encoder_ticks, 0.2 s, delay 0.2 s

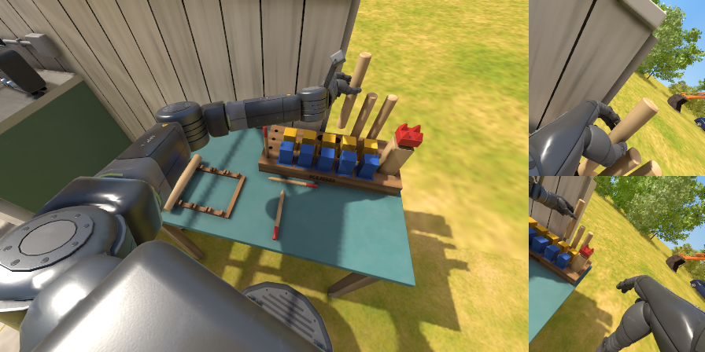R joints 67 87 -39 126 83 -67 26, 420 -333 332, 17 5 -98, 95 25 18, 96, tips 15 -12 123, 23 106 124, 6 106 125, -10 40 67, -21 39 60. L joints 75 33 -76 86 6 -47 153, 717 105 272, 68 -67 -30, -70 -72 0, 25, tips 15 -28 124, 23 -68 125, 6 -68 125, -10 -43 56, -22 -42 51. Torso joints 262. Base. Head 31 50. Camera 91 37 602, 50 33 -80, 51 -86 -4
2808,3043,1599,3482,2996,1289,2349,96,15,-12,123,23,106,124,6,106,125,-10,40,67,-21,39,60,2903,2427,1180,3029,2114,1511,3788,25,15,-28,124,23,-68,125,6,-68,125,-10,-43,56,-22,-42,51,262,0,0,2048,2396,2619

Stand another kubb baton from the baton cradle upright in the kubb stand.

2808,3044,1599,3482,2997,1289,2349,96,15,-12,123,23,106,124,5,106,125,-10,40,67,-21,39,60,2759,2385,1297,2980,1995,1560,3758,10,19,-63,109,22,-52,120,5,-51,118,-10,-43,56,-22,-42,51,262,0,0,2048,2396,2619
